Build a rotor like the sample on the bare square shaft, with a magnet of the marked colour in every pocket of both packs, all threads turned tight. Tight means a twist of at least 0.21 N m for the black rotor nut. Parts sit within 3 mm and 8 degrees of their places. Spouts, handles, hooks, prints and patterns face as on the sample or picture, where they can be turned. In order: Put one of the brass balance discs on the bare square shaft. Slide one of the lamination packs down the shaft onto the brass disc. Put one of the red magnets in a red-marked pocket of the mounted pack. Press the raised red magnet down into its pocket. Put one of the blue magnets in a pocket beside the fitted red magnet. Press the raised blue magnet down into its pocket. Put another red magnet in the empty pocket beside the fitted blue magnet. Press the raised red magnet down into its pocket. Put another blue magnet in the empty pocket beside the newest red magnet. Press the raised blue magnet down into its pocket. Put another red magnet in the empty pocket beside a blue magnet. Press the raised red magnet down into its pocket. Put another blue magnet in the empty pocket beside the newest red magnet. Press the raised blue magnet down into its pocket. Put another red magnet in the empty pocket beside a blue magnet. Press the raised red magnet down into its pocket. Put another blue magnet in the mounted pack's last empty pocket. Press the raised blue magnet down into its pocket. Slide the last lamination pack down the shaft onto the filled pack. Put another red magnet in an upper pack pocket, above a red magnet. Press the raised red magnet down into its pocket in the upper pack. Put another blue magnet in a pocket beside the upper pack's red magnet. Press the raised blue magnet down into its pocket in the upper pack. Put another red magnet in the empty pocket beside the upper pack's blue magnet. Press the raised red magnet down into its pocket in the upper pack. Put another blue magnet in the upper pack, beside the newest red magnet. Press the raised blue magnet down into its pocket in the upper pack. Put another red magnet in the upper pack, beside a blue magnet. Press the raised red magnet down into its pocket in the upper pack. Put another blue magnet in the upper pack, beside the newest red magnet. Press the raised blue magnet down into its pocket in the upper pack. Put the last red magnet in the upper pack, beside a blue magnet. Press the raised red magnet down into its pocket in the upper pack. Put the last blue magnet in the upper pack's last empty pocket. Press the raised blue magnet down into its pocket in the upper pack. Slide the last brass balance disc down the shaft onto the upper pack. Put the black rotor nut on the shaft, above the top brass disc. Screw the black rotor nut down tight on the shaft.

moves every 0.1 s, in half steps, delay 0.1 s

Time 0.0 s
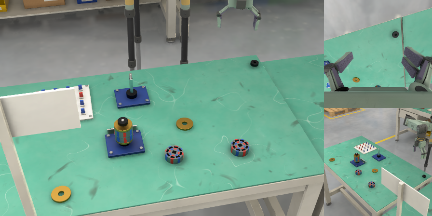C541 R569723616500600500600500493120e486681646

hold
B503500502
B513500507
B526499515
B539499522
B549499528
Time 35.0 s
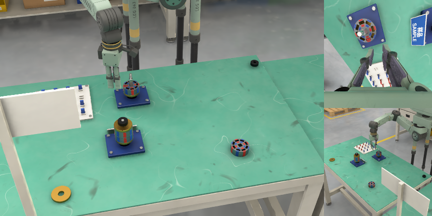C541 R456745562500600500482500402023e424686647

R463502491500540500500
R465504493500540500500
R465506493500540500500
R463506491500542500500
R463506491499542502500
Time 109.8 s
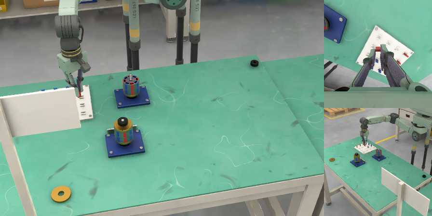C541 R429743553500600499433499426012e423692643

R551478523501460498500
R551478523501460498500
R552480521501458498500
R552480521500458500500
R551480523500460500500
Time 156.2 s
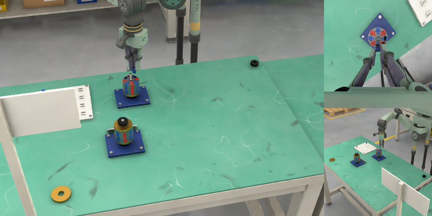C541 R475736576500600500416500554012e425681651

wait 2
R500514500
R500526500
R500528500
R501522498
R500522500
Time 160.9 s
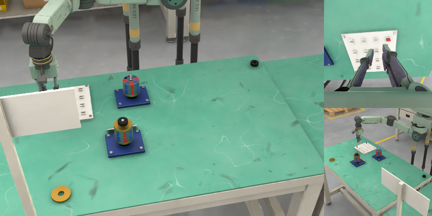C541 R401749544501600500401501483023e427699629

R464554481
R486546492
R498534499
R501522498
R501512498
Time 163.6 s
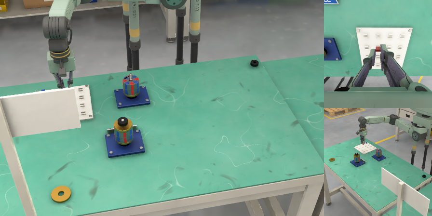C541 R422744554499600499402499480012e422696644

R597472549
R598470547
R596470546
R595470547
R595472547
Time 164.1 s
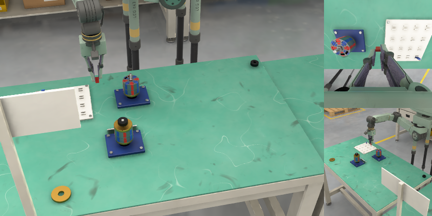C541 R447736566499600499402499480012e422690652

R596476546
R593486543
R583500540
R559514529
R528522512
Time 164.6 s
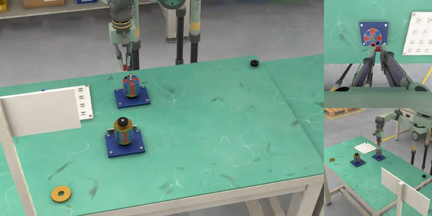C541 R468733576499600500402499480012e423686653

R509520502
R501512498
hold
hold
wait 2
R500512500
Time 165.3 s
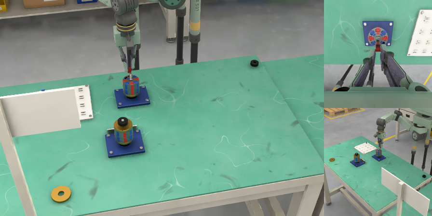C541 R470737577500600500402500480012e423687653

R500526500
R500528500
R500522500
R500520500
R500522500
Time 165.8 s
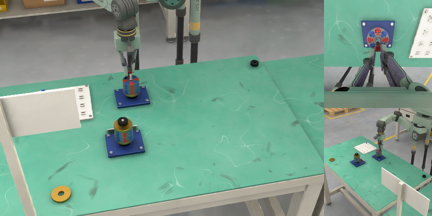C541 R470742577500600500402500480012e422690653

R500518500
hold
hold
hold
R500502500500498500511
hold
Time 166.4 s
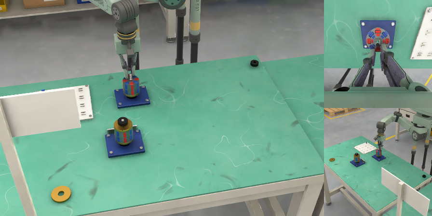C541 R470744577500600500402500480012e422691653

hold
hold
hold
hold
R497494500
R496482499
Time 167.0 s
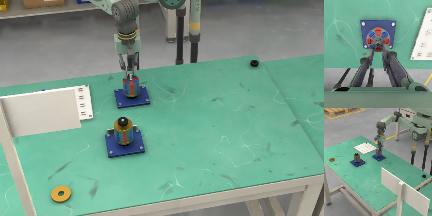C541 R470745577500600500402500479023e422691653

R490480497
R481488492
R479506491500502500500
R487524494
R496526499
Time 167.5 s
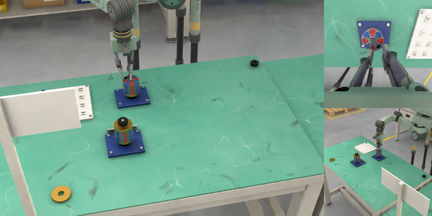C541 R466743575501600500402501480023e422691654

R497516500
hold
hold
R500492500
R494478501
R473470499
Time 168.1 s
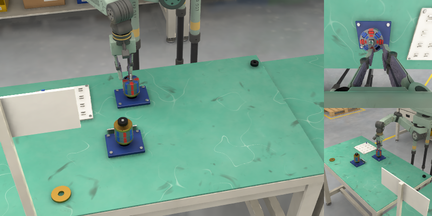C541 R466744575501600500402501480023e422691654

R443472498
R414488499
R392500498
R382512498
R382516498
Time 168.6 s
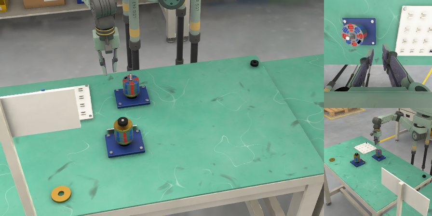C541 R446740575501600500402501480023e421693662

R380520497
R384518498
R382518498
R384520498
R386524496
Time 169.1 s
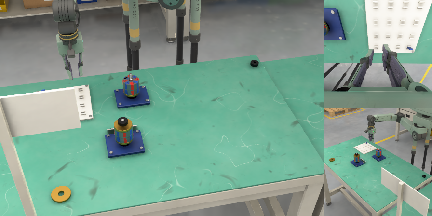C541 R418744575501600500402501480023e420696664

R388528496
R400536497
R417544498
R451548497
R482544496e498528499
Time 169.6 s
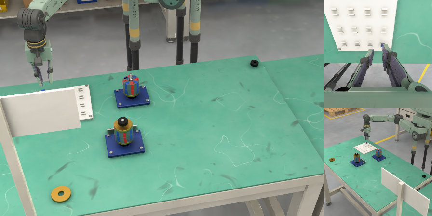C541 R390754575501600500402501480023e419702659

R500534497
R501522498
R501510498
hold
hold
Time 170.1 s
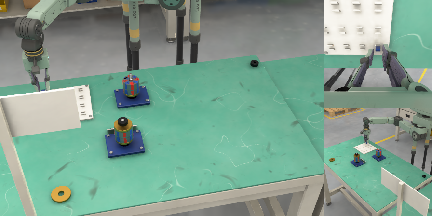C541 R389760574500600500402500480023e419706659

hold
hold
R500500500500500500484
hold
hold
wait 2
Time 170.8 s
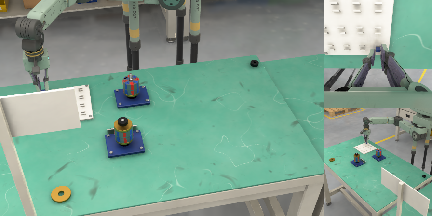C541 R389760574500600500402500480013e419706659

hold
hold
hold
R500494500
R500482500
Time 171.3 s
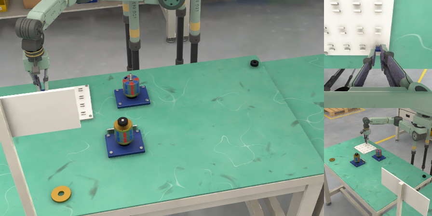C541 R389760574500600500402500480012e419706659

R514466501500498500500
R540452501500494500500
R567448499500486500500
R582454499500476500500
R594460498501468498500
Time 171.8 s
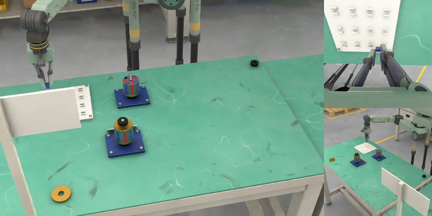C541 R399750574500600499404499474012e420700662

R597464500501466498500
R600468500501468498500
R597470500501468498500
R598470499501468498500e507462498
R600470500501466498500e509456492
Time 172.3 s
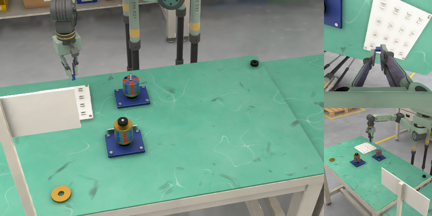C541 R421742574499600500414499449012e420696663

R600470500501466498500e507466488
R598472499500466497500
R599472497500468497500
R601474498501468498500
R595484499500472500500
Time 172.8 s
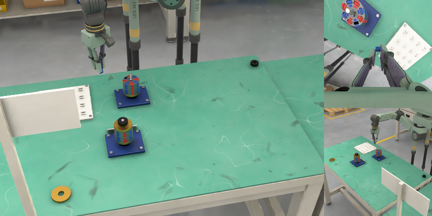C541 R449734574500600500434500425012e422687658

R588500498500478500500
R562514498500488497500
R531522499
R507520501
R499512502
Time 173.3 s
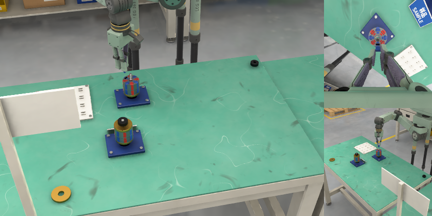C541 R465735573500600500445500416012e423687652

hold
hold
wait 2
R500512500
R500526500
R500528500
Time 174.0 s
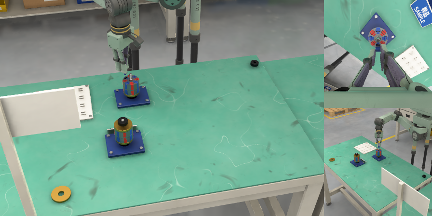C541 R465738574500600500445500416012e422689653

R498520499
R500522500
R500524500
R500518500
hold
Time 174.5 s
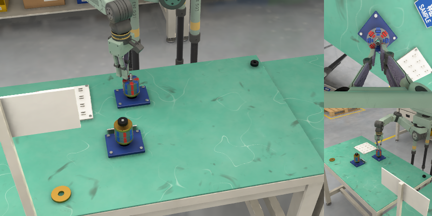C541 R465744574500600500445500416012e422692653

hold
hold
R500502500502500501511
hold
R500502500
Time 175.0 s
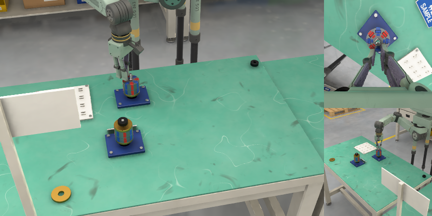C541 R465745574500600500445500416019e422692652

hold
R498494499
R497482498
R495480491
R491490480
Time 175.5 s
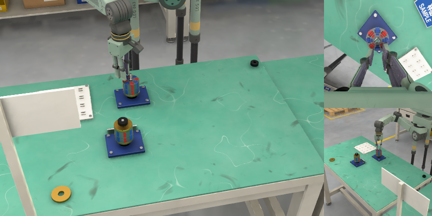C541 R465742573500600500445500416023e422690652

R490506477
R494524488
R498526496
R500518500
hold
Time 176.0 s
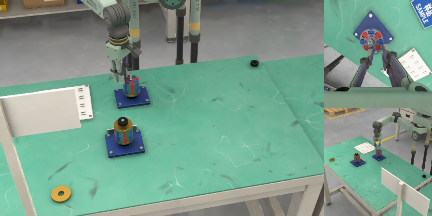C541 R463745570500600500445500416023e422692650

hold
R500492497
R500476497
R500454500
R500442503
R500440500
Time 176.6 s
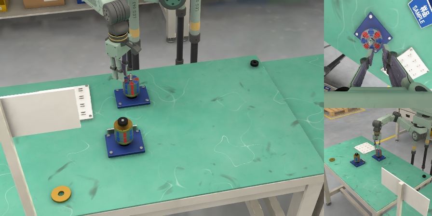C541 R463740570500600500445500416023e423690650

R501446498
R500464500
hold
hold
hold
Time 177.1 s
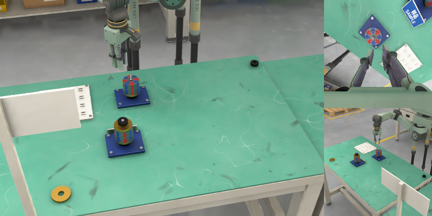C541 R463729570500600500445500416023e424684649

hold
hold
B500498500
B500494500
B501489500
B502485500
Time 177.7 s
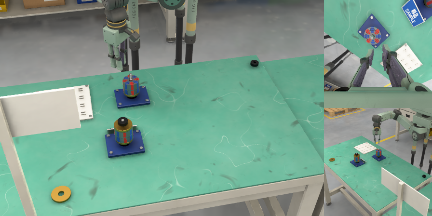C541 R462729570500600500445500416023e423684649

B503481500
B503476500
B503472500
B504469500
R500500500 B505466500
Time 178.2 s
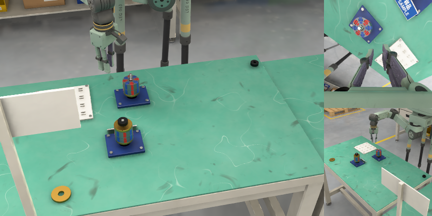C541 R449729565500600500445500416023e410684645

B505463500
B505460501
B505459501
B506457500
B506455500
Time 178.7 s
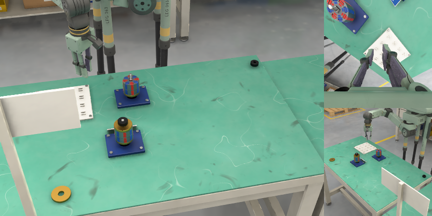C541 R432729559500600500445500416023e395684639

B506455500
B506455500
B506454500
B506455501
B506455501
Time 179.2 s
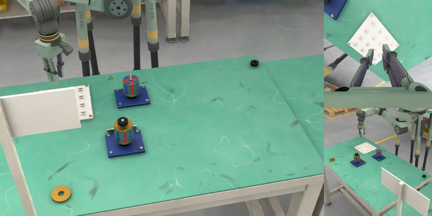C541 R407729550500600500445500416023e368684629

B506456500
B505459500
B505461500
B505464500
B505467500
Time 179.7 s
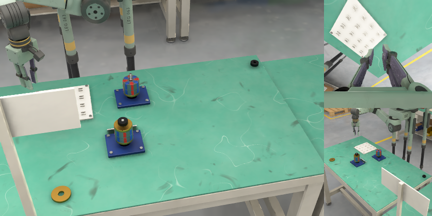C541 R387729542500600500445500416023e348684622

B504470500
B503473500
B503477500
B502482501
B502486501
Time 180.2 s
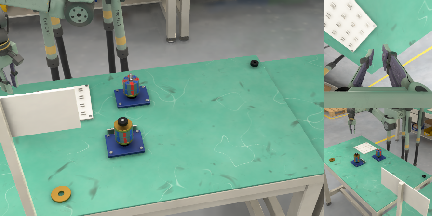C541 R375729538500600500445500416023e335684617

B501491500
B501495499
hold
hold
hold
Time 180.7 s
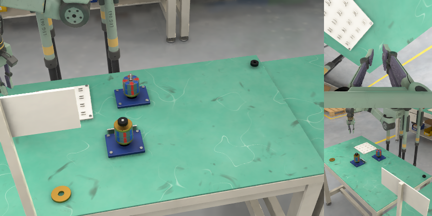C541 R372729537500600500445500416023e333684616

hold
R513504480500500500540
R529510457500500500540
R545518434500500500540
R554524423500500500540
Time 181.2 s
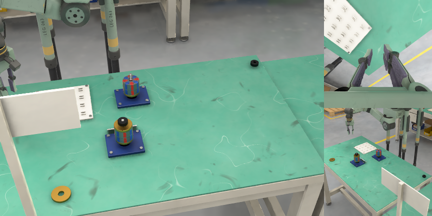C541 R377731529500600501445501416037e335684607

R559526416497500500539
R559526416
R557526415
R557526415500500500500
R559528416
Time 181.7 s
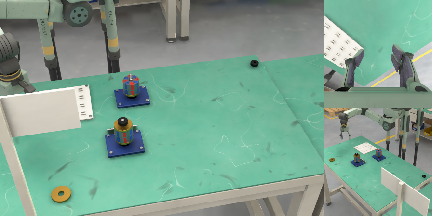C541 R392738507500600501445501416076e345686583

R557528418
R557526415
R557526415
R557528415
R559528416
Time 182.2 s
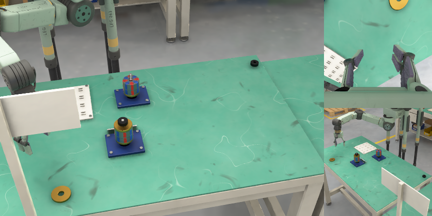C541 R407745486500600501445501416076e362690563

R556528417
R557530415
R555536418
R551538426
R540540443
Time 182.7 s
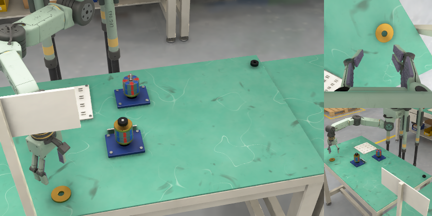C541 R421753465500600501445501416076e386697547

R525536461
R508522481
hold
hold
R500500500
